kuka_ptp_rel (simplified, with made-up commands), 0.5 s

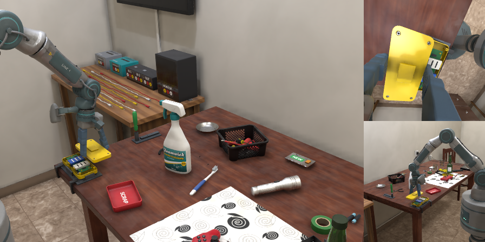R joints 31 38 102 4 50 -78, 475 -254 73, -12 14 -98, -67 72 19, 74. Torso joints 109. Base. Camera -770 -752 780, 90 9 -42, 8 -100 -5

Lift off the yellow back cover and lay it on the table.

PTP_REL {A1 1.38, A2 9.64, A3 -10.47, A4 -0.18, A5 1.22, A6 -1.94}
GRIP(62.1)
